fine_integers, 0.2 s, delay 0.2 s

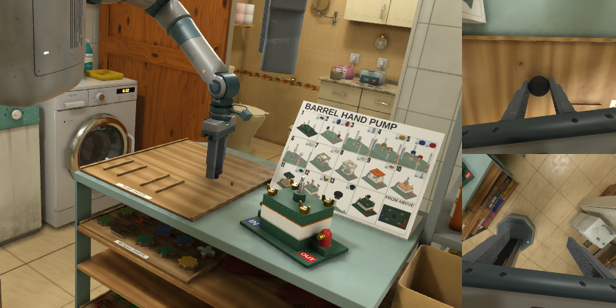R 434 -288 497, 0 0 -100, 0 -100 0, 128. L 357 539 50, 0 0 -100, -38 -92 0, 42. Camera 411 -687 530, -1 95 -32, 99 5 11
43440,-28819,49682,-31416,3,23,12800,35737,53874,5027,30808,-6145,17,4244

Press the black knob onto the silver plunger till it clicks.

43542,-28873,49637,-31394,15,28,12800,43348,45361,10804,30808,-6143,-26,4057
